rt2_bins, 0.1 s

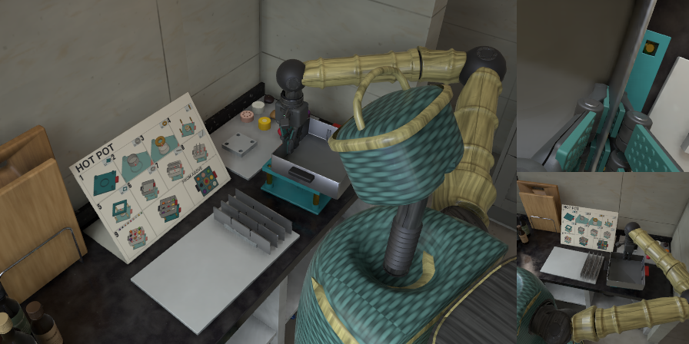R 645 -318 143, -2 0 -100, 96 28 -2, 3. Base. Camera -230 523 1121, 58 -47 -67, -64 -77 -1

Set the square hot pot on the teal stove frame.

0 137 129 127 129 127 128 255 128 128 128
